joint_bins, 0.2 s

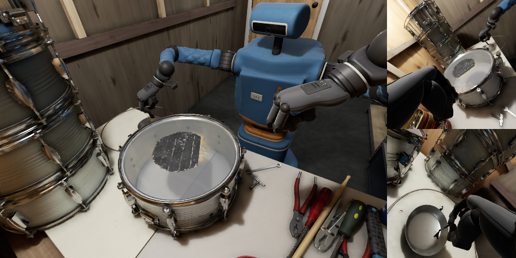R joints 137 73 -110 115 -125 78 -116, 625 -442 88, 9 -18 -98, 92 -37 15, 0, tips 15 38 107, 24 47 108, 6 45 63, -14 42 56. L joints 125 25 -66 51 106 -82 -28, 730 152 277, 8 -15 -98, -49 85 -17, 0, tips 24 -44 81, 23 -47 124, 6 -44 75, -13 -40 67. Torso joints 112. Camera 1096 187 552, -62 -48 -62, -56 83 -7

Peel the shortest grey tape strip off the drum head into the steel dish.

124 126 127 128 124 126 131 0 128 128 128 128 128 128 128 128 128 128 128 128 128 128 128 128 128 128 128 0 128 128 128 128 128 128 128 128 128 128 128 128 128
